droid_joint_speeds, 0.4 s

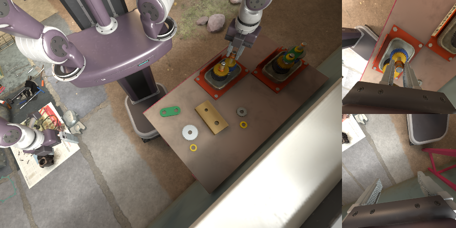R joints 38 11 39 114 0 16 -38, 284 -362 861, 0 0 -100, 0 100 0, 94. L joints 46 0 35 112 0 33 -101, 267 405 947, 0 0 -100, 81 58 0, 25. Torso joints 684. Base. Camera 567 42 1453, -34 7 -94, 42 91 -8

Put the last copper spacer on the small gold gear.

[0.00, 0.00, 0.00, 0.00, 0.00, 0.00, 0.00, 0.00, 0.01, 0.15, 0.12, -0.04, 0.00, -0.23, -0.01, 1.00, 0.000, 0.000, 0.000, 0.000]
